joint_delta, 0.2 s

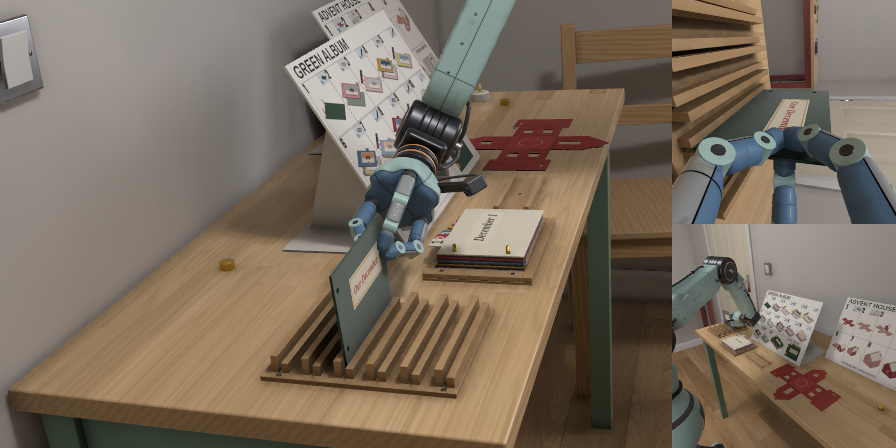R joints -28 54 86 103 61 -115, 454 514 89, -3 97 -24, 57 22 79, 0, tips 0 -7 146, 6 2 145, -8 5 146. Torso joints 243. Base. Camera 107 1459 503, 36 -86 -35, -93 -35 -11

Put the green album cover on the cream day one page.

R511470522486505510521t500519488i476487481m526484480
